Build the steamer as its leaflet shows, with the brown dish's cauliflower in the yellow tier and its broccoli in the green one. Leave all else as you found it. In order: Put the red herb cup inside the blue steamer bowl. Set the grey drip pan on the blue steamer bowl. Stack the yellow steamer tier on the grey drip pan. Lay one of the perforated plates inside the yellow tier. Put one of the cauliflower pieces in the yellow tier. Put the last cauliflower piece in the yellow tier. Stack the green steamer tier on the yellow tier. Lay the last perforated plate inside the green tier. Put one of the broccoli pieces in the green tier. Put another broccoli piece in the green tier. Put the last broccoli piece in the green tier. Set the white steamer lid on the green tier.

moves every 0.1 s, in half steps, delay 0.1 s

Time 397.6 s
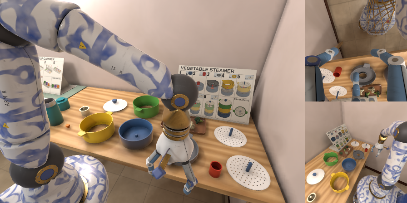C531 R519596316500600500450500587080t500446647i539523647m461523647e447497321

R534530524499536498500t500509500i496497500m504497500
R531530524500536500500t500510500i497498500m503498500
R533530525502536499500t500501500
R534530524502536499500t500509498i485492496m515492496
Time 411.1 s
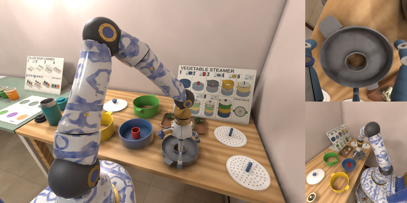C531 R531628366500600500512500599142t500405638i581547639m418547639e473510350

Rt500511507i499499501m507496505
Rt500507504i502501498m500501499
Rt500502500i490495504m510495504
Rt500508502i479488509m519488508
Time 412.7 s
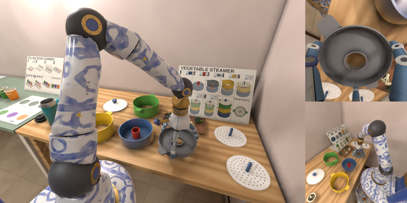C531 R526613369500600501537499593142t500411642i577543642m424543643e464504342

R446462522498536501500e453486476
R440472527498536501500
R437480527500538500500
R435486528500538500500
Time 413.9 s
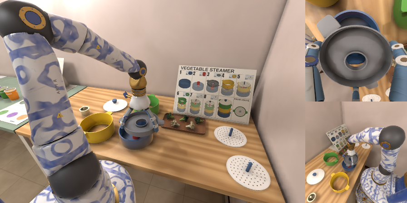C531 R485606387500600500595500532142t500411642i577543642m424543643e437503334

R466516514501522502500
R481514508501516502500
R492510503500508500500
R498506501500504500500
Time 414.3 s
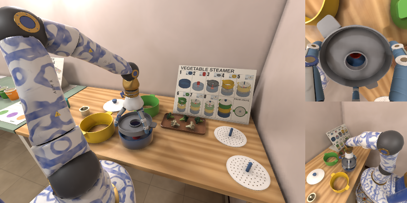C531 R479609389500600500598500520142t500411642i577543642m424543643e433505336

hold
hold
R500500500
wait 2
Rt501514506i475489509m523490508
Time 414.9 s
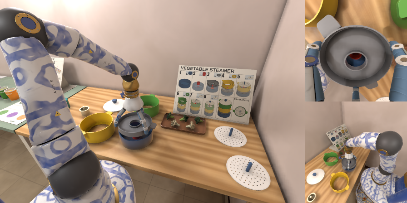C531 R479609389500600500598500519142t500411642i577543642m424543643e433505336

hold
R500502500t501514505
R499508498
R499514498
R499520498
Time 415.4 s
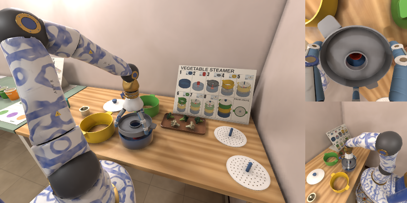C531 R479610389500600500598500520142t500412642i577544642m424544643e433505337

R500522500
R500516500
R500510500
hold
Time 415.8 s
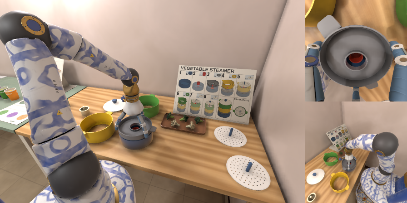C531 R479614389500600501598500519142t500412642i577544642m424544643e433506339

R500504500
hold
Rt501513505
Rt501510504i481491507m517492507
Rt500503501i494497503m506497503
R499502498t500499500i501500500m499500500
Rt500499499i501500499m499500499
Rt500498499i501501499m499501499
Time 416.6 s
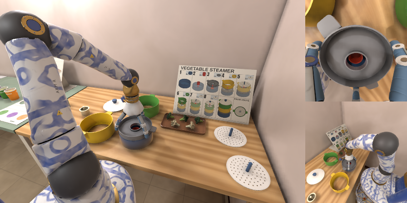C531 R479615389500600501598500519142t500410641i580545641m422545642e433506339

R500500500t500498498i501501499m499501498
Rt500494496i504503496m495503496
Rt500492494i507505494m492505494
R500498500t500493495i506504495
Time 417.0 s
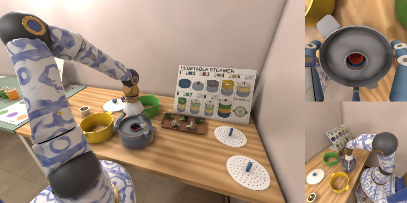C531 R479615389500600500598500520142t500404637i583547638m418547638e433506340

R500488500
R500478500
R491466502500496500500t500499500
R478458504500492500500
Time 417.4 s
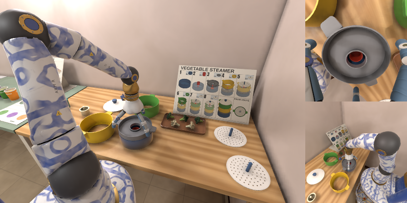C531 R479610389500600500598500521142t500400634i587550635m413550635e433505336

R452462507500488500500e486490463
R427472511500484500500e476494463
R410478515500482500500
R403482515498480501500
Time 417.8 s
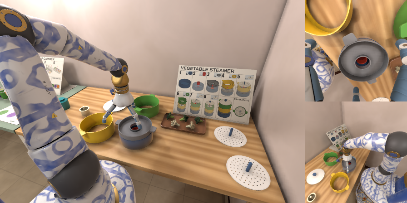C531 R464603391500600501595499532142t500400634i587550635m413550635e429503328

R401484517498480501500
R401486517500480500500
R406488516500480500500
R411492514500482503500e471512492
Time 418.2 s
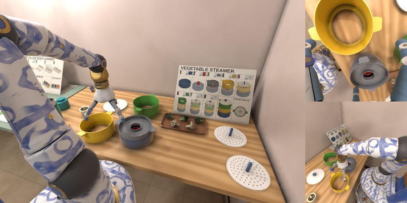C531 R442600395501600500589499546142t500400634i587550635m413550635e424504323

R426502512500484503500
R445512508500488503500
R469516506501492502500
R487514503
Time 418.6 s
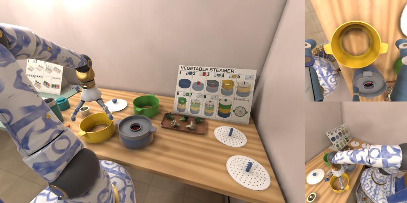C531 R429602397500600500584500554142t500400634i587550635m413550635e418506324

R497508500
hold
hold
R500500500
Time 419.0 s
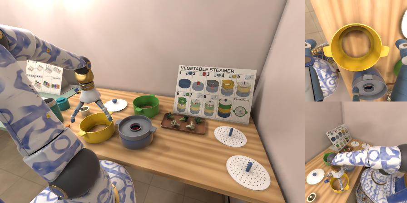C531 R429603397500600500584500554142t500400634i587550635m413550635e418507324

R498502501
R497514502
R492528503
R492546503
R495558504498498501500t500503503i498499502m501499501
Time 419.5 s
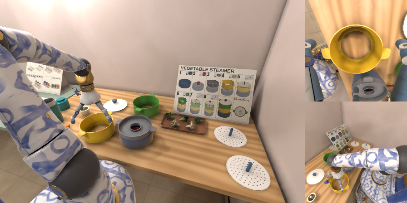C531 R428607398500600500584500554142t500400634i587550635m413550635e416509327

R497548502t500509507i493496506m506497505
R500530500500500500500t500513509i489494509m509495507
R502514499t500514509i488493509m512493509
R500504500t500503502i497498502m504498503
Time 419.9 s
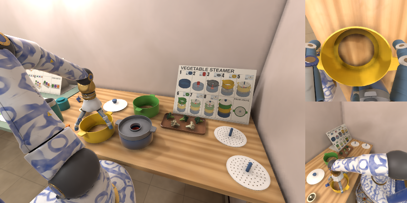C531 R427617398500600500583500555142t500409642i580546641m419547640e413512331

Rt500503500i494496502m507496503
Rt500510503i485491506m515491506
Rt500516505i477487508m523487508
Rm521488508
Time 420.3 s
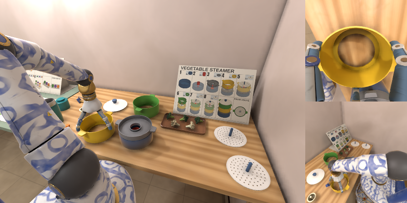C531 R427617398500600500583500555142t500412642i576543642m423545641e413512331

Rt500515505
Ri480489507m520488508
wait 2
R500490500500502500500
R500476500500506500500
R500458500500516500500
R500444500500526500500e501490476
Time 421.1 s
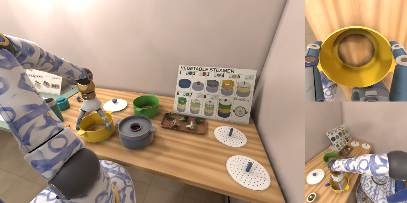C531 R427613398500600500586500552142t500412642i576543642m422545641e414510328

R501434502500532500500e501490472
R503428500500536500500e503490472
R509426498500538500500
R516428498500538500500
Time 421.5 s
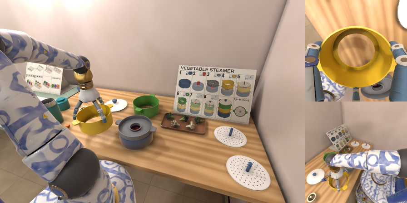C531 R428598398500600500596500528142t500412642i576543642m422544641e415508322

R532436495499536498500t500516506i481490507m519487508
R548446493499536498500
R561460490500538500500
R567476488500538500500
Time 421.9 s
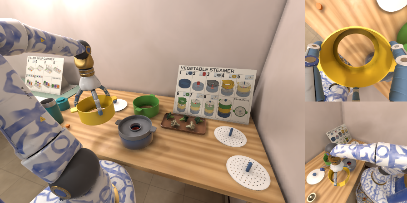C531 R436585397500600500600500500142t500412642i576543642m422544641e418505319

R573488489499538498500
R574498488499536498500
R574504488499536498500
R574506488499538498500
